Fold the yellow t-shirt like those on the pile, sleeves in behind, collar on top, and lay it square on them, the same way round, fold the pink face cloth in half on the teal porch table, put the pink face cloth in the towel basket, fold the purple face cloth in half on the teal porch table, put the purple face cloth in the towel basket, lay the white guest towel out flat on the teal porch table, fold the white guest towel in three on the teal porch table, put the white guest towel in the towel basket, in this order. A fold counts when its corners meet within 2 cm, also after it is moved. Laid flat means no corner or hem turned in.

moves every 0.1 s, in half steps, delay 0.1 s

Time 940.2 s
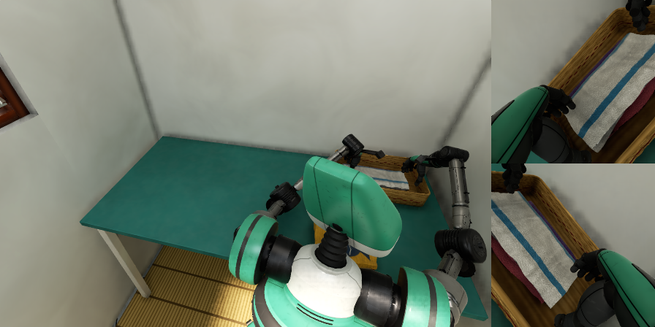C538 R679680449500600503493497600073t515503625i521591625m504591626r487592622l473592608e657663351 L620680464501600502447503415073t515497624i521410625m504409625r488409622l473408608e538674416

R490456497510500501500t500493500i500507500m500507500r500507500l500507497 L490456497511500493500t500507500i500493500m500494500r500493500l499494497e485490511
R488458495512500499500t500488499i500512499m500512499r500512500l499510495 L488456497511500493500t500512500i500491501m500488501r500490500l499490495e476486516
R485460493514498499500t500487499i500512499m500513500r500509500l499510495 L482458494511498493500t501513498i500488499m500486500r500489500e470484517
R481464492514498501500r500508500 L479464492511498493500i500492499l500493497e466486519
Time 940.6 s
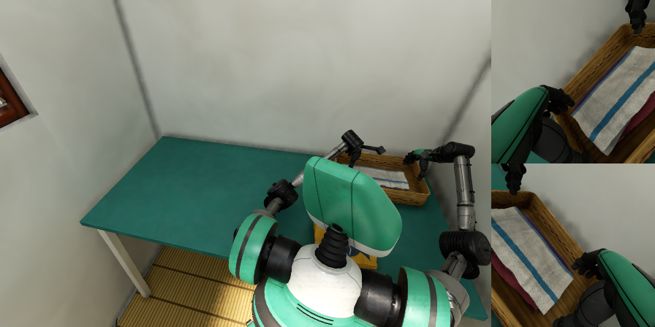C538 R677672449500599511492489599092t515493624i521601625m504600625r487601622l472599605e660664348 L619672463506599509448511415091t514506624i521400626m504400626r487400622l473404606e533672419

R481468492514498503500m500504500 L479466492511498493500r500495500l499494497e464486519
R481476490512496503500 L481476492511498493500t500502500r500497500l499494497e471496513
R485484493510496501500 L485484493511496495500
R488488495510498501500 L489488493508496497500
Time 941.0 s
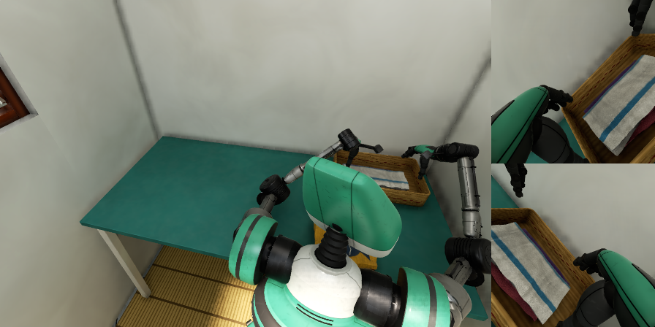C538 R673665447498598521490479597096t515488623i521606624m504606625r487607622l472603603e662666344 L614665462511598519451522416096t515513623i521394624m504394625r487393622l472396602e526671421

R494496495 L492496495
L498498500500500498500
L500500500
hold
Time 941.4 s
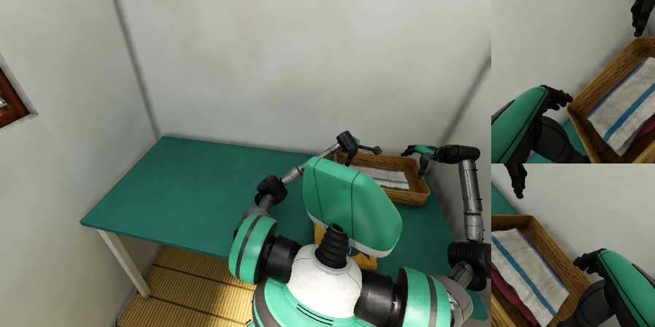C538 R672665447498597524490476597096t515488623i521606624m504607625r487607622l472603603e663667343 L614665462512597521452524416096t515513623i521394624m504394625r487393622l472395602e525671422

hold
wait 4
B499500500
B490500500
R498498498 B475500500
